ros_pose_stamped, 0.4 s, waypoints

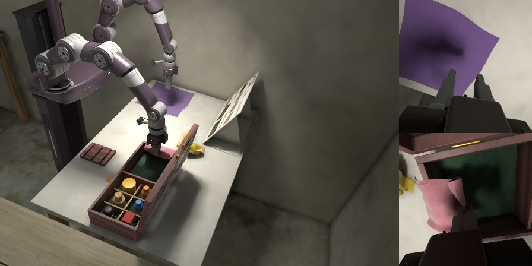R 557 -210 110, 0 0 -100, 0 -100 0, 3. L 399 251 148, 1 0 -100, 26 -97 0, 36. Base. Camera 972 -1059 1060, -20 73 -66, 93 35 11
right_pose: {position: {x: 0.5574, y: -0.2101, z: 0.1100}, orientation: {x: -1.000, y: -0.001, z: -0.002, w: 0.002}}
right_gripper: {position: 0.0026}
left_pose: {position: {x: 0.3988, y: 0.2510, z: 0.1482}, orientation: {x: -0.991, y: -0.130, z: -0.004, w: 0.001}}
left_gripper: {position: 0.0356}
base: {forward: 0.0000, left: 0.0000, turn_left: 0.000}

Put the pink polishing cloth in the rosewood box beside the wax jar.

right_pose: {position: {x: 0.5580, y: -0.2257, z: 0.0905}, orientation: {x: -1.000, y: -0.001, z: -0.003, w: 0.001}}
right_gripper: {position: 0.0014}
left_pose: {position: {x: 0.3988, y: 0.2513, z: 0.1481}, orientation: {x: -0.991, y: -0.130, z: -0.004, w: 0.000}}
